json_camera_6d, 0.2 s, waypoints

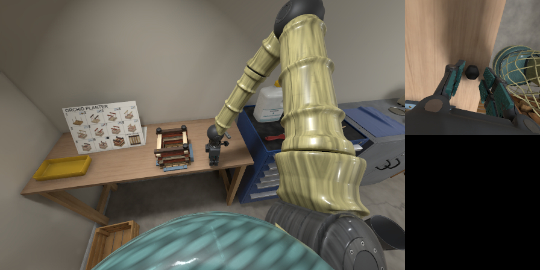R 66 151 890, 0 70 72, 3 72 -70, 43. Base. Head -27 46. Camera 781, 0 -69 -72
{"arm": {"position": [0.066, 0.151, 0.890], "rotation": [1.000, -0.022, 0.018, 0.029, 0.716, -0.697], "gripper": 0.043}, "base": [0.000, 0.000, 0.000], "head": [-0.472, 0.803]}

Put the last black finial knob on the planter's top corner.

{"arm": {"position": [0.066, 0.157, 0.896], "rotation": [1.000, -0.022, 0.019, 0.029, 0.717, -0.697], "gripper": 0.043}, "base": [0.000, 0.000, 0.000], "head": [-0.471, 0.803]}
